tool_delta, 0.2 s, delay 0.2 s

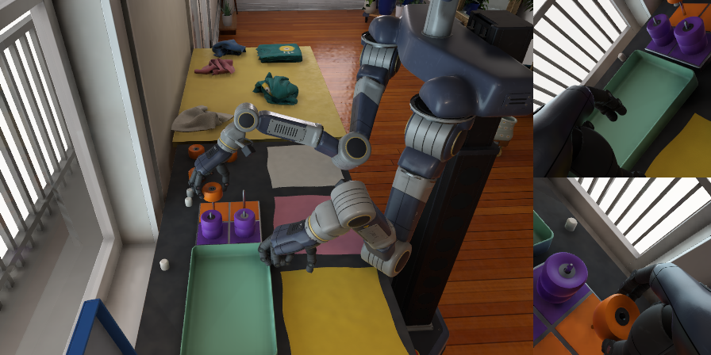R -155 745 938, 0 100 0, -94 0 -35, 50, tips 15 14 124, 24 79 125, 6 79 125, -10 43 56, -22 42 51. L 50 695 623, 0 100 0, 96 0 -29, 75, tips 14 -2 124, 24 -91 126, 6 -92 125, -10 -40 66, -21 -39 60. Base. Camera 848, 0 60 80, 100 0 0

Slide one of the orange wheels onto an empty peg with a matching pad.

R500500532500500500485t501518497i499490499m500491498r500499500l501500500 L500500500500500500499t500500500i500500500m500500500r500500500l500499500 B500500500
